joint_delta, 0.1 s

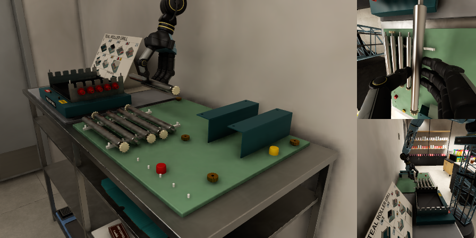R joints 11 74 -20 87 26 47 -23, 587 -262 159, -36 14 -92, 86 -32 -39, 20, tips 0 -22 175, 30 21 178, 0 21 178, -30 21 178. Torso joints 972. Base. Camera -227 -853 384, 81 47 -36, 50 -86 0

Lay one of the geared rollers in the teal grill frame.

R449468509532506498542485t500514495i500491497m500491497r500491497 B500500500
